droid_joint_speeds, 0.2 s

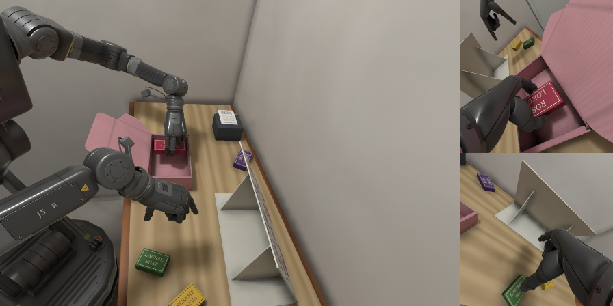R joints 75 13 -80 87 46 -62 43, 535 86 174, 7 4 -100, 82 56 8, 72, tips 15 -12 123, 15 106 124, 6 44 75, -10 40 66, -22 39 60. L joints -14 63 10 106 92 -67 -53, 342 389 85, -1 0 -100, -54 84 0, 53, tips 16 -14 124, 23 -82 125, 7 -82 125, -10 -42 56, -22 -42 51. Torso joints 311. Base. Camera 708 -237 716, -16 74 -65, 91 36 19

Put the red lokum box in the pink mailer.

[0.00, 0.00, 0.00, 0.00, 0.00, 0.00, 0.00, 0.26, 0.000, 0.000, 0.000, 0.000, 0.000, 0.000, 0.000, 0.000, 0.000, 0.000, 0.000, 0.000, 0.000, 0.000, 0.000, 0.14, -0.24, -0.37, -0.26, -0.19, 0.18, -0.25, 0.61, 0.000, 0.000, 0.000, 0.000, 0.000, 0.000, 0.000, 0.000, 0.000, 0.000, 0.000, 0.000, 0.000, 0.000, 0.000, 0.000, 0.000, 0.000, 0.00]
